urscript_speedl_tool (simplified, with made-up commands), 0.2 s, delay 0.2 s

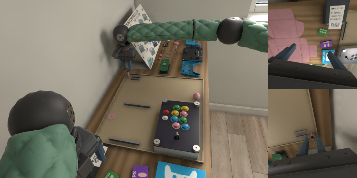R -104 580 864, 0 100 0, -96 0 27, 24. L -158 404 177, 0 100 0, 53 0 85, 110. Base. Camera 1447, -7 65 76, 99 11 0

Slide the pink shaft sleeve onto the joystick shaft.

right: speedl(in_tool([-0.002, -0.002, 0.035, 0.00, 0.00, 0.00]), a=5)
right: rq_move(198)
left: speedl(in_tool([0.000, 0.000, 0.000, 0.00, 0.00, 0.00]), a=5)
left: rq_move(0)
set_base([0.000, 0.000, 0.00])
